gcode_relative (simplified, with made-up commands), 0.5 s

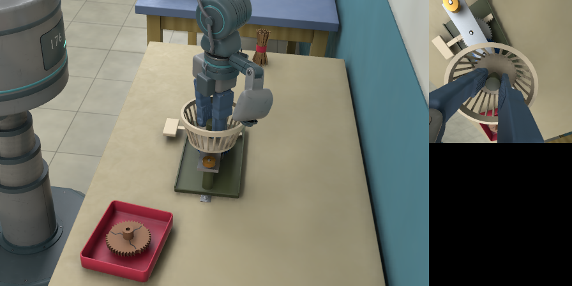R 585 -266 118, 1 0 -100, 72 -70 1, 25. Camera 656 -1173 771, -7 80 -60, 99 12 5

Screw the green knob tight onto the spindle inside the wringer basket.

G91 G1 X-0.2 Y-1.3 Z-0.2 A-0.1 B0.0 C-2.1 S38.6
